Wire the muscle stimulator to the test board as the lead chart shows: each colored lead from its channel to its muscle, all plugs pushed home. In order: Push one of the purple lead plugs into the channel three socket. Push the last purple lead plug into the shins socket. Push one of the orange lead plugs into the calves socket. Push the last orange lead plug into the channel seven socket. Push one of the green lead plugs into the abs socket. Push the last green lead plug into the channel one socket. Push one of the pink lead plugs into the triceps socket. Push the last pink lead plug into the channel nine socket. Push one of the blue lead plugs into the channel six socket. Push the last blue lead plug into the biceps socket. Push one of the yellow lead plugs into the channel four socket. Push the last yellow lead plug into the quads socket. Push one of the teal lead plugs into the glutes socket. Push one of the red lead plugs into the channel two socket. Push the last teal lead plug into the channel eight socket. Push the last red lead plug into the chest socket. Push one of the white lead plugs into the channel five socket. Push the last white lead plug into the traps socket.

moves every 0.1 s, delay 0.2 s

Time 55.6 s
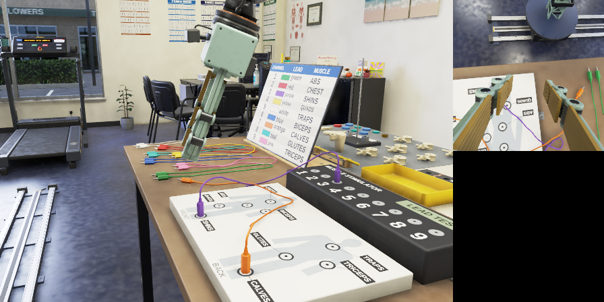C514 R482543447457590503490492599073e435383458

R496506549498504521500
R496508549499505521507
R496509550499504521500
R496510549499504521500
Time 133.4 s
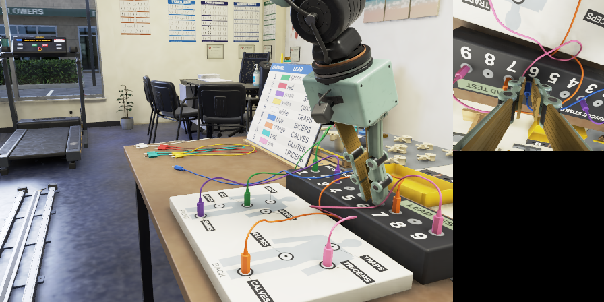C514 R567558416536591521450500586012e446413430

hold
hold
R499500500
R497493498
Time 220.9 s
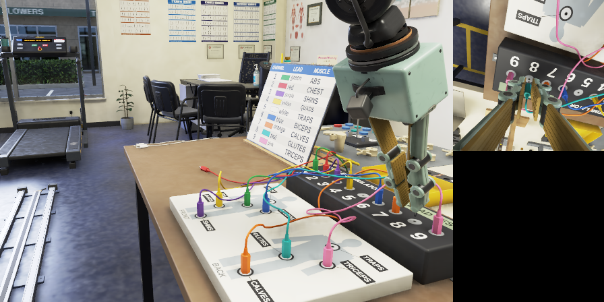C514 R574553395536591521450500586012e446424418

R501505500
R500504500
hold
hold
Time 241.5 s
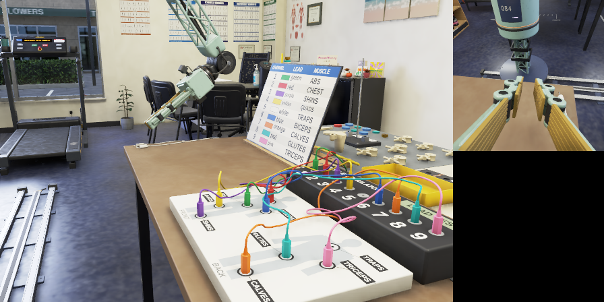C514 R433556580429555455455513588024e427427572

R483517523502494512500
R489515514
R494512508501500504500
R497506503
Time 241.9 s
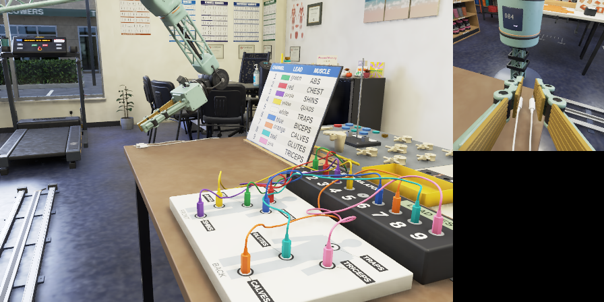C514 R425563592427543448443502582024e425443583

R499503501
hold
hold
R499506499500501500497
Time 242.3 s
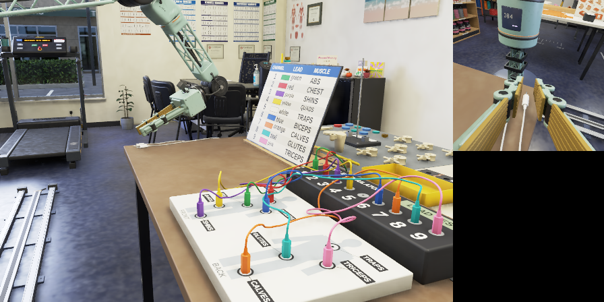C514 R424565593425542448443500582024e425445583

R499513499
R499520499
R499522499
R499518499
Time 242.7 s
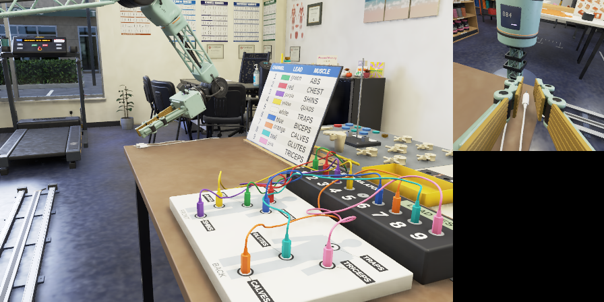C514 R424569593425542449444500583021e426449583

R500512500
R500506500
hold
R500500500500501499490
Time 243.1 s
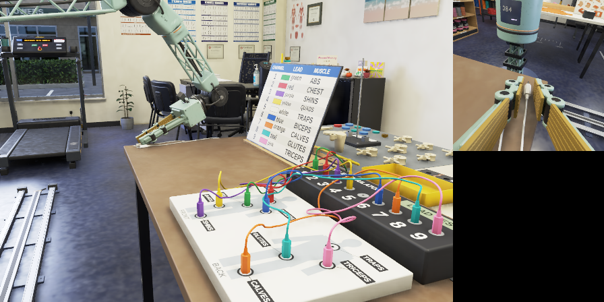C514 R424575593425542449444500583021e426454584

R500500500500501499490
R500500500500500500490
R500500500500500500486
hold
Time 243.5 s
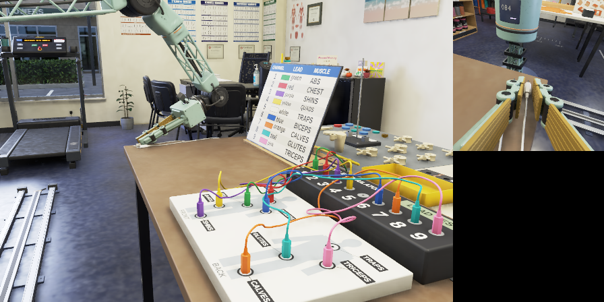C514 R424575593425542450445500583013e427453583

hold
hold
hold
R501492499
R502482497
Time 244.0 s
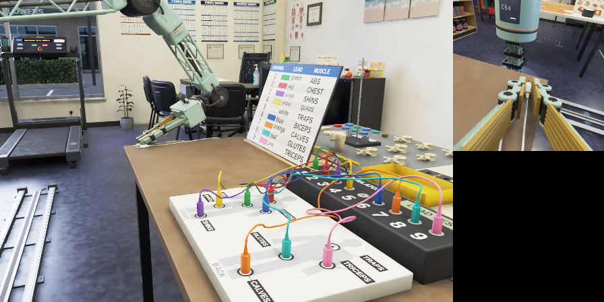C514 R424575593425542450445500583012e427453583

R504468496501500499500
R505457495501500498500
R507448492502500496500
R509445489503500494500
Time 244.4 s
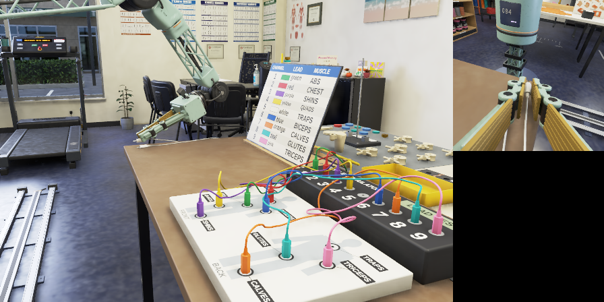C514 R425566592425543450445500583012e426442581

R513446485504501492500
R516449481504501492500
R522455475504501491500
R527462469504501491500
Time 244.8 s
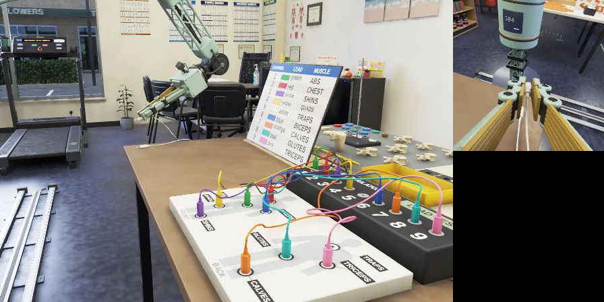C514 R429545587429553454446501584012e422414571

R531470465504501491500
R534478462504500491500
R535486461504500491500
R535492460504500490500
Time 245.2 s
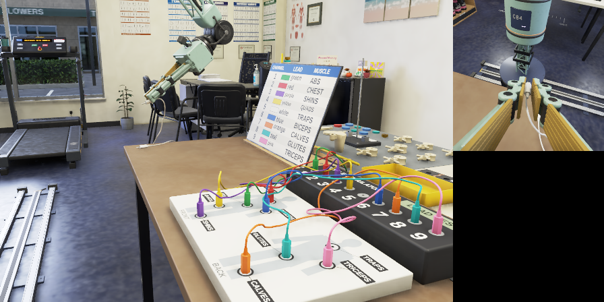C514 R440530573436565459448502586012e421396556

R536496460504500490500
R536496460504500489500
R536497459504500489500
R535497459504500489500
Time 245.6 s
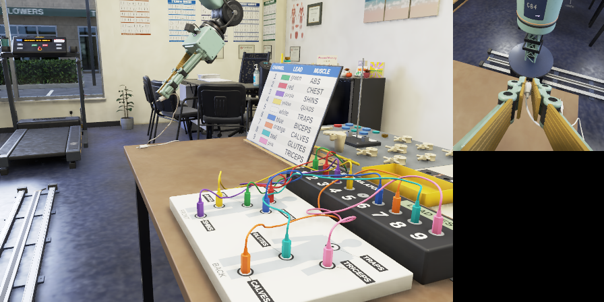C514 R454527557443575465450503587012e423386541

R535498459504500489500
R535497460504500489500
R536497459504501489500
R536497459504501489500
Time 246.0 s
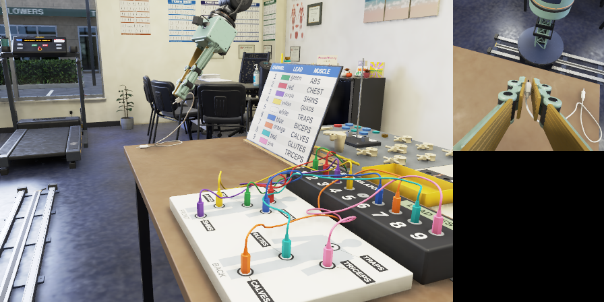C514 R469525540453584471452503588012e424379527

R535498459504501489500
R534498460504500489500
R535498459504500489500
R535498459504501489500
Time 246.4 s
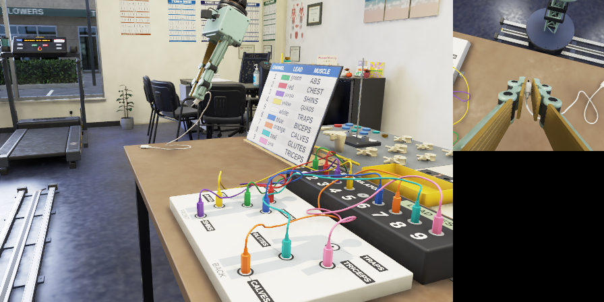C514 R483524523464591478454504589012e424374513

R535499459504501489500
R534499459504501488500
R535499459504501488500
R535499459504501488500
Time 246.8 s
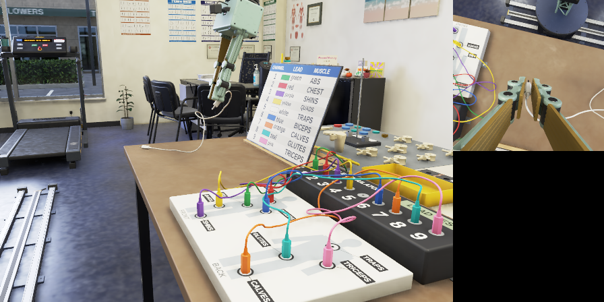C514 R497524506476596485456504590012e425371500

R535500460504501489500
R534500459504501489500
R534499459505501489500
R534500459505501488500
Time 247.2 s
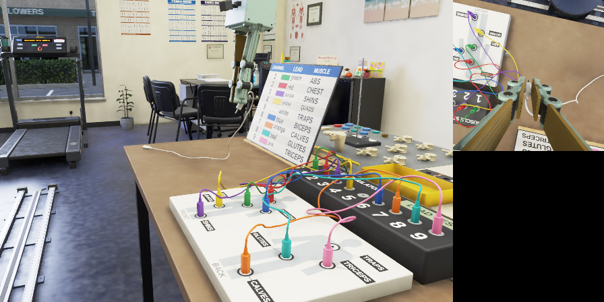C514 R511523489489599491459504591012e425369487

R535500459504501488500
R535501459504501489500
R535501459504501489500
R535501458505502489500
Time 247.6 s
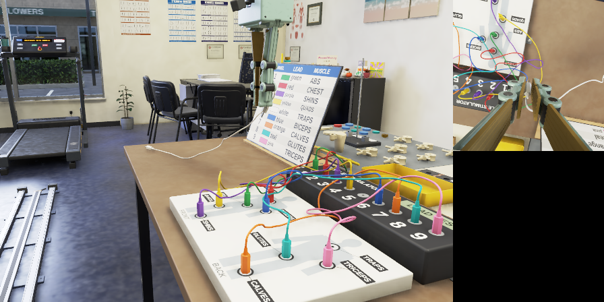C514 R525523473503600498460503592012e426370474

R535500458505502488500
R534501459505501488500
R534502459504501488500
R535503459504502488500
